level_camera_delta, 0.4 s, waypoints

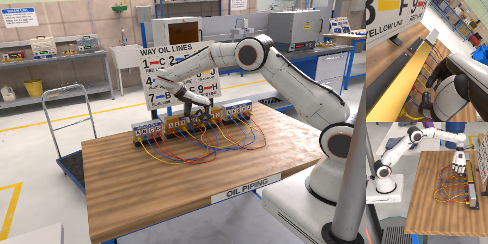R 47 517 1120, 8 100 -6, 92 -5 39, 2, tips 24 50 154, 25 85 157, 9 61 105, -14 58 91, -30 56 82. Base. Camera 590, -3 41 91, 100 6 0

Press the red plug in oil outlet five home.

R502502502500500499501t500500500i500500499m500500501r500499502l501499503 B500500500
